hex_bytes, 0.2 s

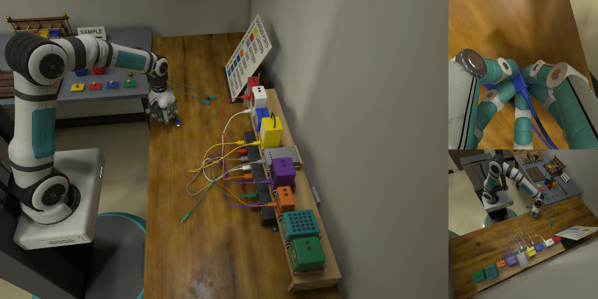R -231 872 866, 1 100 -3, -30 3 95, 15, tips 0 -22 145, 12 -4 147, 8 10 146, -7 9 147, -13 -5 146. Base. Camera 906, 1 78 63, 100 -1 0

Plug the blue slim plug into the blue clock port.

8058007EC800800800FF880080D7FC7E68077F17F07EF7EF80C7E77EE81A8077F1800800800
